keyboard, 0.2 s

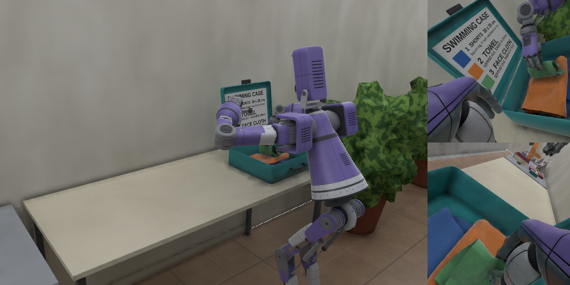R 369 791 2233, 3 100 1, -77 3 -63, 8, tips 16 40 123, 20 62 125, 4 62 125, -13 57 122. L 147 629 1978, 1 100 9, -10 9 -99, 56, tips 15 -11 125, 21 -83 125, 4 -82 126, -13 -83 122. Base. Camera 922, 1 33 94, 100 -3 0

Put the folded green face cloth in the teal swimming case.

R> a12 f12 s9 i1 l1 x8 thumb 1 1 -1 index 0 -1 0
